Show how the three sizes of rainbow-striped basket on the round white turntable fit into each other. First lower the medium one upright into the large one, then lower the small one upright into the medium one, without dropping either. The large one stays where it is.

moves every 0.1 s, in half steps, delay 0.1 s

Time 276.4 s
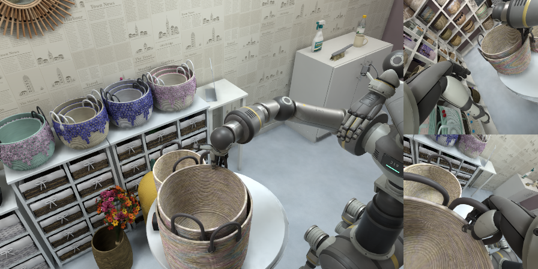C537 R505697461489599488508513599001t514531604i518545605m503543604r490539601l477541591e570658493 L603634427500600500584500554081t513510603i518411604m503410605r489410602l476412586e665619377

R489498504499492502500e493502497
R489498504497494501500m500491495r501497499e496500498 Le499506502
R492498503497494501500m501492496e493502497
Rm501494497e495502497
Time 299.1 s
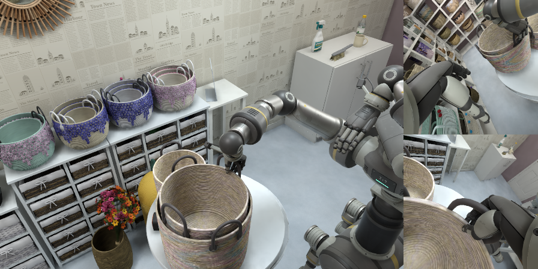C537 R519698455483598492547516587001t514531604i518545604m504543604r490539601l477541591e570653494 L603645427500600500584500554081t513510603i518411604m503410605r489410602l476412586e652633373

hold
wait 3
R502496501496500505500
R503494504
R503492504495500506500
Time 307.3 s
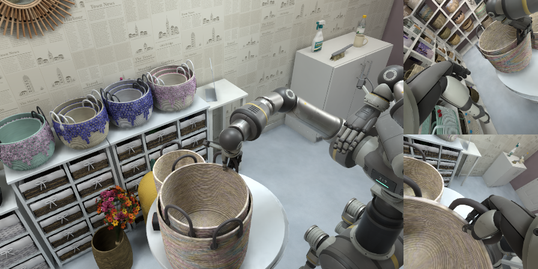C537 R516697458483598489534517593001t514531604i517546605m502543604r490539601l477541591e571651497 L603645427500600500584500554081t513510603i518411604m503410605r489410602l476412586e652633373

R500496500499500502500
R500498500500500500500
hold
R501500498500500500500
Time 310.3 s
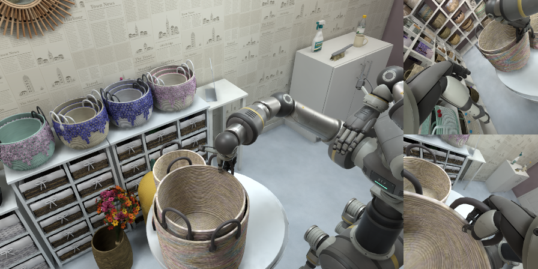C537 R512699457486598489526514596001t514530604i517545604m502542604r490537601l477541591e569654494 L603645427500600500584500554081t513510603i518411604m503410605r489410602l476412586e651634373

hold
hold
Rr500498499
hold
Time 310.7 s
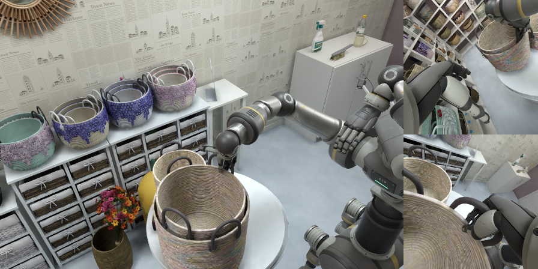C537 R512699457485598490524514596000t514531604i517545604m502542604r491537601l477541591e569654494 L604645427500600500584500554081t513510603i518411604m503410605r489410602l476412586e651634373

hold
R500498500
R498500499502500496500t499514495i500489495m501498499r500499499
Rt500501500i500499500m500499500r501500500
Rt500499500i499500500m500501500r500501500l500501500
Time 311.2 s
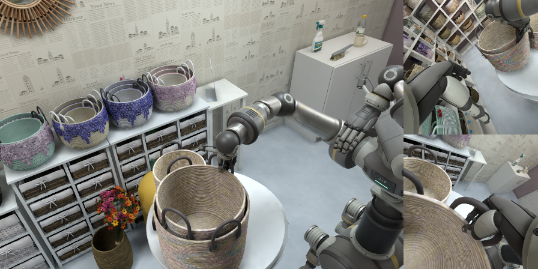C537 R512698457486599490525513596001t514530604i518545604m502542604r490538601l477541591e568654493 L604645427500600500584500554081t513510603i518411604m503410605r489410602l476412586e651634373

Ri499500500r500501500
Rt499500499i500501499m500501499r500501500l500502500
Rt499499500m500501500r500502500l500502500
R500500500t499496500i500505500m499506500r500505500l500505500
Rt499493500i500509500m500511501r499512501l499510501
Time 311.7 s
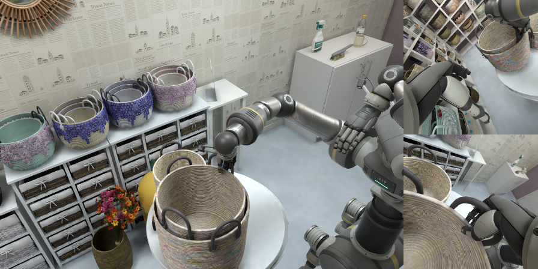C537 R512699457487599490525513596005t514528604i517548604m502544604r490539601l477543591e568655493 L604645427500600500584500554081t513510603i518411604m503410605r489410602l476412586e651634373

Rt499495500r500509500l499510501
Rt499498501i500503501m501506501r499511501l500508501
Rl500506500
Rt500501500
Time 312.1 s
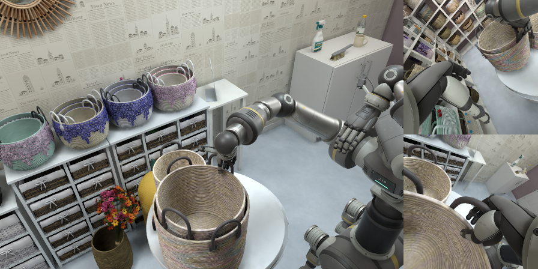C537 R512699457487599490524513596020t513522604i517556605m502555605r490551601l476553592e568654493 L604645427500600500584500554081t513510603i518411604m503410605r489410602l476412586e651634373

hold
hold
hold
R497500501500498500500
R494498504498496499500
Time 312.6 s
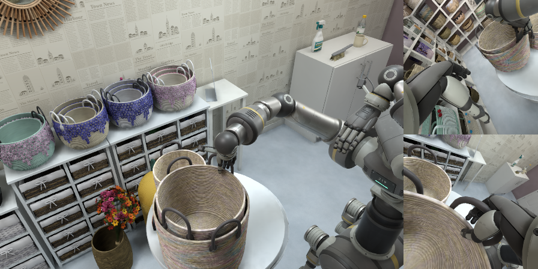C537 R512699457487599490524513596019t513523604i517555606m503555605r489555602l476557592e568654493 L604645427500600500584500554081t513510603i518411604m503410605r489410602l476412586e651634373

R489498504496496498500
R489498506496496498500
R489498506497494496500
R489500506497494496500
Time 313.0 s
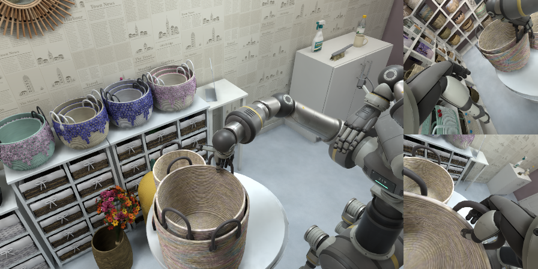C537 R510698458489599488521514597019t513523604i517555606m503555605r489555602l476557592e568655493 L604645427500600500584500554081t513510603i518411604m503410605r489410602l476412586e651634373

R489500504497494496500
R489500504497494496500
R489500506496492498500
R489502506496492498500
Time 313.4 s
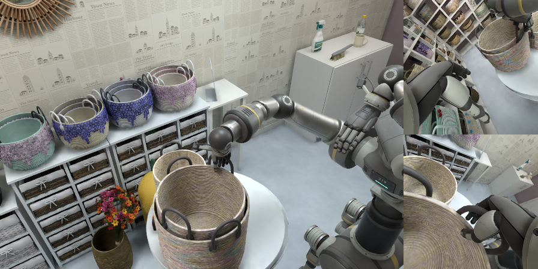C537 R508698459492599485517516597019t513523604i517555606m503555605r489555602l476557592e568656493 L604645427500600500584500554081t513510603i518411604m503410605r489410602l476412586e651634373

R489502506497494496500
R489502504497494496500
R490502502496494498500
R495502502498496499500
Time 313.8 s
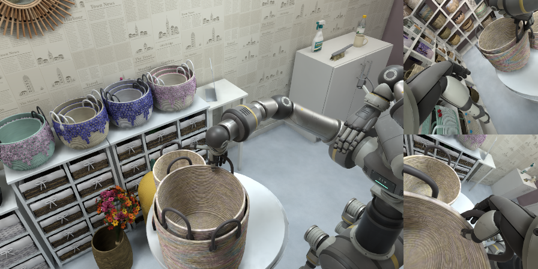C537 R505698460495598483512518598019t513523604i517555606m503555605r489555602l476557592e567657493 L604645427500600500584500554081t513510603i518411604m503410605r489410602l476412586e651634373

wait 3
Ri500499500
Rt500503500i500495500m501496500r500496500l501496500
Rt500504500i500494500m501495500r500495500l501495500
Rt500504500i500494500m500495500r500495500l500495500
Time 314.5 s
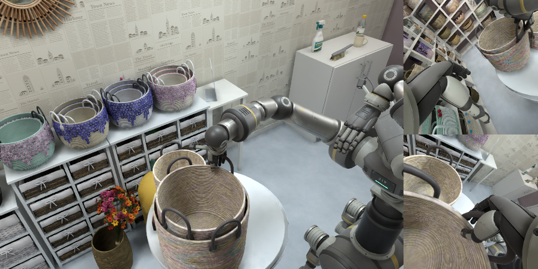C537 R505699460495598482511518598017t513524604i517554606m503555605r489555602l477556592e567657493 L604645427500600500584500554081t513510603i518411604m503410605r489410602l476412586e651634373

Rt500504500i500494500m500495500r500495500l500495500
Rt500504500i500494500m500495500r500495500l500496500
Rt500504500i500498499m500495500r500495500l500495500
Rt499500500m500495500r500495500l500495500
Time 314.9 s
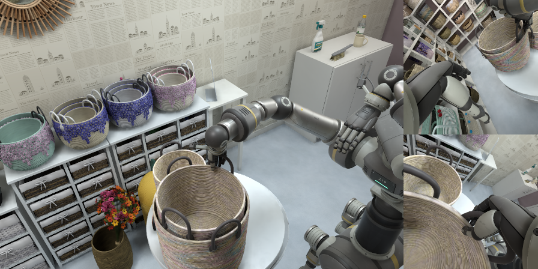C537 R505699460495598482511518598006t513529604i517548607m503548605r489548602l477550592e567657493 L604645427500600500584500554081t513510603i518411604m503410605r489410602l476412586e651634373

Rt500501500i500495499m500500499r500495500l500495500
Rt501515494i499487496m500497498r500495500l500494500
Rt503528487i499480492m500494496
Rt505534481i498477489m501492496
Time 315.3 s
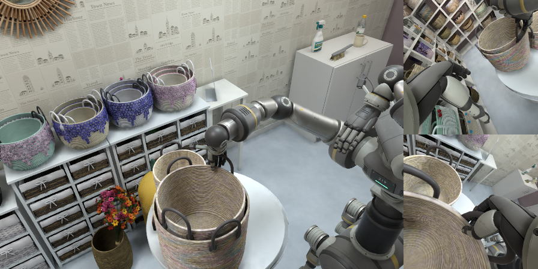C537 R505699460495598482511518598003t513530604i517547606m503545605r489542602l476543592e567657493 L604645427500600500584500554081t513510603i518411604m503410605r489410602l476412586e651634373

Ri499477488
Rt503525488i499480491m501494497r501495498
hold
Rt502528485i498479490m499493497
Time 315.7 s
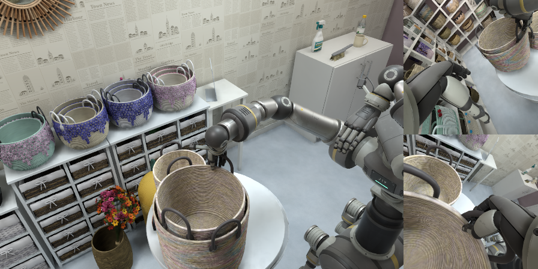C537 R505699460495598482511518598001t514531604i518546606m504544604r489539602l476541592e567657493 L604645427500600500584500554081t513510603i518411604m503410605r489410602l476412586e651634373

R498498499t502530484i497478490
Rt503531482i497477489m500493496
hold
Rt503532481i497476488m501493496r502496498
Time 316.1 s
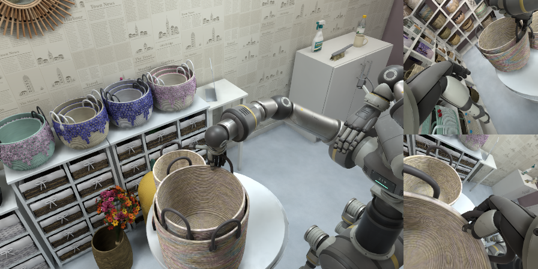C537 R505698460495598482511518598001t514532604i518546607m503544604r489539602l476541592e567657493 L604645427500600500584500554081t513510603i518411604m503410605r489410602l476412586e651634373

R498500499500498500500i497476488
R496500500500496500500
R491500500500494500500
R489500499500494500500
R487500499500492500500
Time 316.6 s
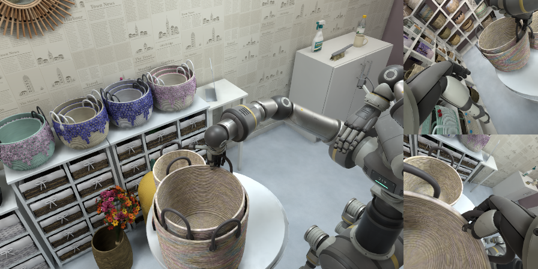C537 R504698461496598482509518598001t514532604i518546607m503543604r490539602l476541592e567657492 L604645427500600500584500554081t513510603i518411604m503410605r489410602l476412586e651634373

R487500499500490500500
R487500499498492499500
R490500498498494499500
R492500498499494502500e493508501
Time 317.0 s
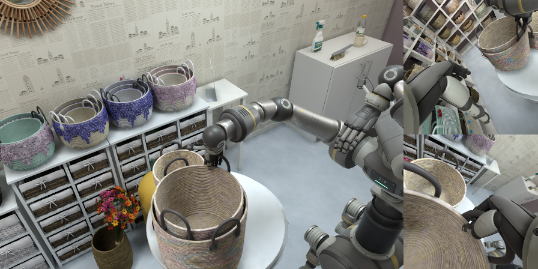C537 R502698461497598482503518598000t514532604i518547607m503543604r490539602l476541592e566658491 L604645427500600500584500554081t513510603i518411604m503410605r489410602l476412586e651634373

hold
hold
Rt501532482i497475487r500497498
R501498498497502501500
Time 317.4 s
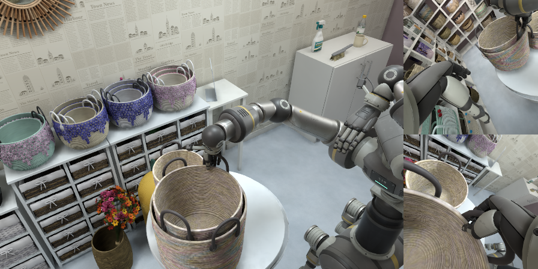C537 R501698461497598482501518598000t515532604i518547607m503543604r490538602l476541592e566659491 L604645427500600500584500554081t513510603i518411604m503410605r489410602l476412586e651634373

R500496500
R499496502496502503500
R501494503496502503500
R504494502496504503500
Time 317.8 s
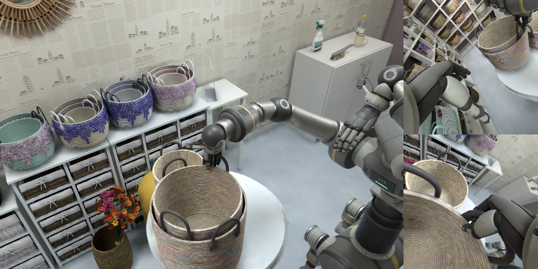C537 R501698461496598481502519598001t514532604i518546607m503543604r489538602l476541592e566659492 L604645427500600500584500554081t513510603i518411604m503410605r489410602l476412586e651634373

R504492502496504503500
R504488502496502503500
R502486501
R500486500
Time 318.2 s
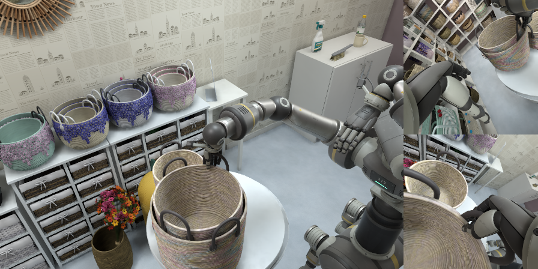C537 R501697461493598479504521598001t514531604i518546606m503543604r489538601l476541592e566658494 L604645427500600500584500554081t513510603i518411604m503410605r489410602l476412586e651634373

R500486500
R500484500
R500480500
R500480500
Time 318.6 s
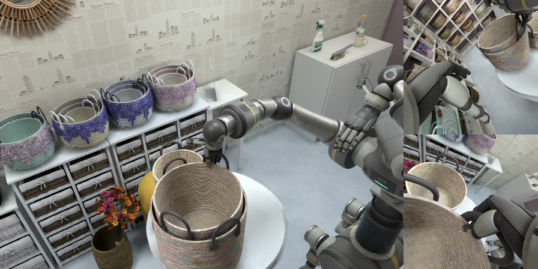C537 R501695461494598479504521598001t514531604i518546607m503543604r489538601l476541592e567657493 L604645427500600500584500554081t513510603i518411604m503410605r489410602l476412586e651634373

R502480501
R502484501497500501500
R502490501
R500494500
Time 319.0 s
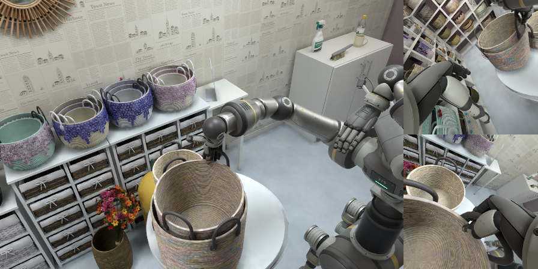C537 R501691461494598480504520598001t514531604i518547607m503544604r489539602l476541592e567656491 L604644427500600500584500554081t513510603i518411604m503410605r489410602l476412586e651634373

R499494502t501532482i497475487m502492496
R501494503493500501500
hold
hold
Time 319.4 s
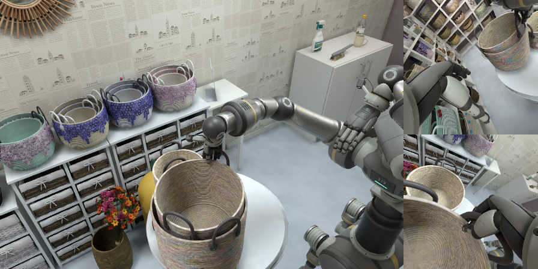C537 R501691461494598480504520598002t514531604i518546607m505545605r489539602l476541592e567656491 L604645427500600500584500554081t513510603i518411604m503410605r489410602l476412586e651634373

hold
hold
R500496500493500501500
R500496500492502503500
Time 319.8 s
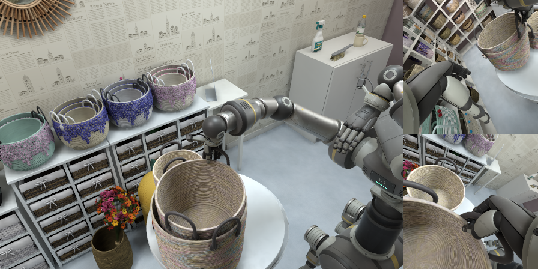C537 R501691461494598480504521598002t514531604i518546607m505545605r489540602l476541592e567656491 L603645427500600500584500554081t513510603i518411604m503410605r489410602l476412586e651634373

R500498500489502504500
R500498500490502502500
R500496500490502502500
R500498500490504502500
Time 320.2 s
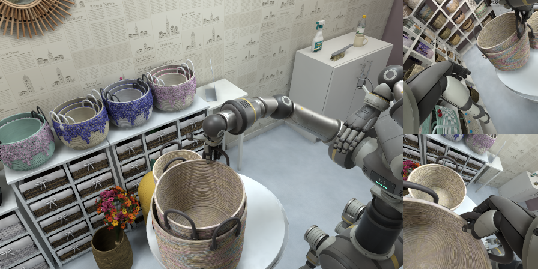C537 R501691461493597476505524597002t514531604i518546607m505545605r489540602l476541592e567656493 L604645427500600500584500554081t513510603i518411604m503410605r489410602l476412586e651634373

R502498501489502504500
R503498504489502504500
R503496504491502505500e498502519
R502496501492500503500
